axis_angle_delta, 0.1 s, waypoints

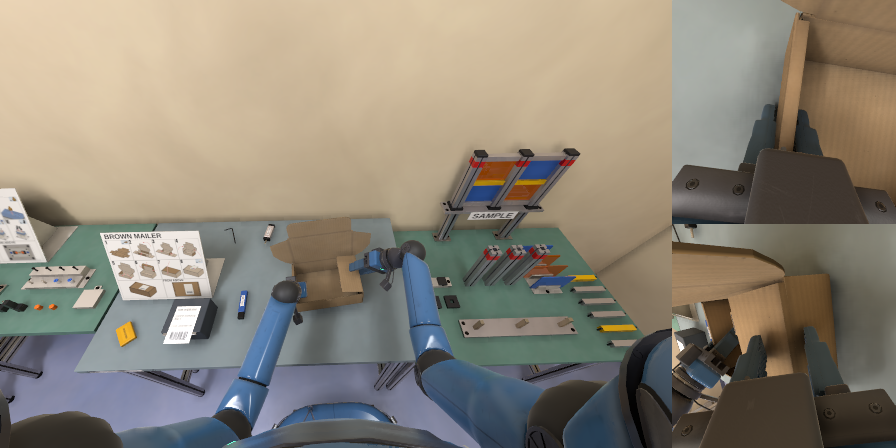R 562 -105 92, 21 67 -71, 8 -74 -67, 40. L 532 120 23, 51 1 -86, 6 -100 3, 20. Base. Camera 102 -5 870, 65 -3 -76, -5 -100 0

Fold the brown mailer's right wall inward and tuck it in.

right position: 0.2 0.1 -0.9; rotation: -0.91 -0.30 -0.30 4.3; gripper: 4.0
left position: 0.2 0.0 -1.5; rotation: 0.36 -0.85 0.38 2.0
base: 0.0 0.0 0.0
